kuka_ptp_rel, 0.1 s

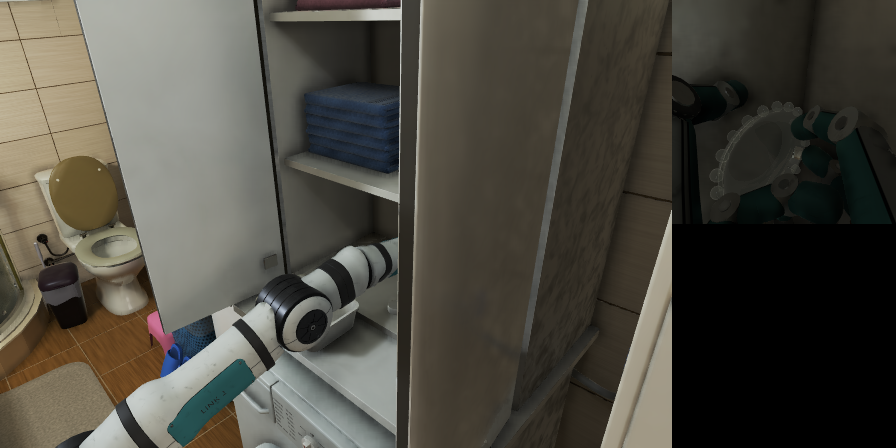R joints 5 64 33 35 51 19, 946 34 27, 59 39 -71, 71 -67 22, 73, tips 0 -55 146, 22 -7 146, 13 19 147, -33 44 147, 20 7 93. Torso joints 546. Camera 49 -522 660, 60 67 -44, 72 -69 -5

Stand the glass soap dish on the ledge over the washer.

GRIP(70.1)
SET_thumb({thumb_x 0.0, thumb_y 6.3, thumb_z 0.3})
SET_ring({ring_x 3.5, ring_y -4.5, ring_z 0.0})
